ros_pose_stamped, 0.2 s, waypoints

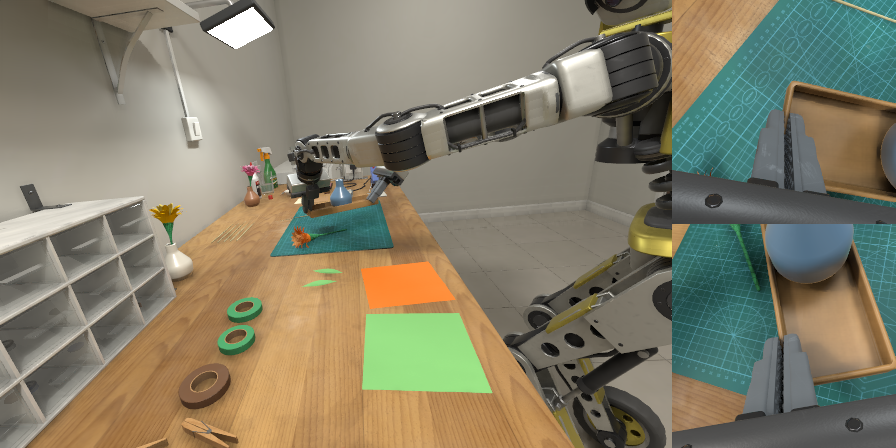R 573 174 77, 23 67 -70, 94 -33 -1, 3. L 672 351 78, 49 -18 -85, -34 -94 0, 3. Camera -44 840 313, 73 -60 -32, -66 -74 -11
right_pose: {position: {x: 0.5734, y: 0.1737, z: 0.0767}, orientation: {x: -0.754, y: -0.531, z: -0.313, w: 0.225}}
right_gripper: {position: 0.0028}
left_pose: {position: {x: 0.6723, y: 0.3513, z: 0.0782}, orientation: {x: 0.948, y: -0.164, z: 0.269, w: 0.046}}
left_gripper: {position: 0.0029}

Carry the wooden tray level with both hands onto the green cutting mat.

right_pose: {position: {x: 0.5770, y: 0.1727, z: 0.0453}, orientation: {x: -0.755, y: -0.531, z: -0.313, w: 0.222}}
right_gripper: {position: 0.0000}
left_pose: {position: {x: 0.6772, y: 0.3497, z: 0.0465}, orientation: {x: 0.946, y: -0.169, z: 0.273, w: 0.048}}
left_gripper: {position: 0.0000}
